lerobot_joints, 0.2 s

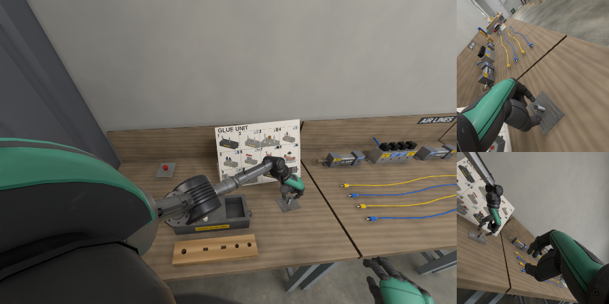R joints 20 74 -79 131 -66 -54 109, 365 -168 184, 70 11 -71, 65 31 69, 19, tips 15 30 124, 24 64 125, 6 64 125, -10 40 66, -22 39 59. L joints 42 8 -33 45 54 -53 -49, 581 70 47, 0 0 -100, -57 82 0, 17, tips 15 -25 124, 15 -69 125, 6 -44 74, -10 -40 66, -22 -39 60. Torso joints 418. Base. Head 34 40. Camera 73 48 667, 63 44 -64, 56 -83 0
{"right_j1.pos": 19.7, "right_j2.pos": 73.9, "right_j3.pos": -79.3, "right_j4.pos": 131.2, "right_j5.pos": -65.6, "right_j6.pos": -54.2, "right_j7.pos": 108.7, "right_grip.pos": 20, "right_thumb_x.pos": 15.0, "right_thumb_y.pos": 29.6, "right_thumb_z.pos": 124.2, "right_index_x.pos": 23.9, "right_index_y.pos": 63.8, "right_index_z.pos": 124.9, "right_middle_x.pos": 6.5, "right_middle_y.pos": 64.1, "right_middle_z.pos": 125.3, "right_ring_x.pos": -9.8, "right_ring_y.pos": 40.1, "right_ring_z.pos": 66.2, "right_little_x.pos": -21.5, "right_little_y.pos": 39.4, "right_little_z.pos": 59.2, "left_j1.pos": 42.0, "left_j2.pos": 7.7, "left_j3.pos": -33.1, "left_j4.pos": 45.4, "left_j5.pos": 54.2, "left_j6.pos": -53.4, "left_j7.pos": -49.0, "left_grip.pos": 17, "left_thumb_x.pos": 14.8, "left_thumb_y.pos": -24.7, "left_thumb_z.pos": 124.1, "left_index_x.pos": 15.0, "left_index_y.pos": -69.2, "left_index_z.pos": 125.4, "left_middle_x.pos": 6.4, "left_middle_y.pos": -43.5, "left_middle_z.pos": 74.5, "left_ring_x.pos": -9.7, "left_ring_y.pos": -40.1, "left_ring_z.pos": 66.2, "left_little_x.pos": -21.5, "left_little_y.pos": -39.0, "left_little_z.pos": 59.6, "t1.pos": 417.8, "forward.pos": 0.0, "left.pos": 0.0, "turn_left.pos": 0.0, "pan.pos": 34.4, "tilt.pos": 39.6}

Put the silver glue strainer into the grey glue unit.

{"right_j1.pos": 19.7, "right_j2.pos": 73.9, "right_j3.pos": -79.3, "right_j4.pos": 131.2, "right_j5.pos": -65.6, "right_j6.pos": -54.2, "right_j7.pos": 108.6, "right_grip.pos": 21, "right_thumb_x.pos": 14.9, "right_thumb_y.pos": 29.5, "right_thumb_z.pos": 124.2, "right_index_x.pos": 23.9, "right_index_y.pos": 63.8, "right_index_z.pos": 124.9, "right_middle_x.pos": 6.5, "right_middle_y.pos": 64.2, "right_middle_z.pos": 125.3, "right_ring_x.pos": -9.9, "right_ring_y.pos": 40.0, "right_ring_z.pos": 65.9, "right_little_x.pos": -21.5, "right_little_y.pos": 38.9, "right_little_z.pos": 59.2, "left_j1.pos": 42.3, "left_j2.pos": 7.0, "left_j3.pos": -32.9, "left_j4.pos": 43.0, "left_j5.pos": 54.6, "left_j6.pos": -52.1, "left_j7.pos": -50.6, "left_grip.pos": 17, "left_thumb_x.pos": 14.3, "left_thumb_y.pos": -24.8, "left_thumb_z.pos": 124.6, "left_index_x.pos": 14.8, "left_index_y.pos": -69.5, "left_index_z.pos": 125.5, "left_middle_x.pos": 6.3, "left_middle_y.pos": -43.4, "left_middle_z.pos": 74.9, "left_ring_x.pos": -9.7, "left_ring_y.pos": -40.1, "left_ring_z.pos": 66.3, "left_little_x.pos": -21.4, "left_little_y.pos": -39.1, "left_little_z.pos": 59.6, "t1.pos": 417.8, "forward.pos": 0.0, "left.pos": 0.1, "turn_left.pos": 0.0, "pan.pos": 34.3, "tilt.pos": 39.6}
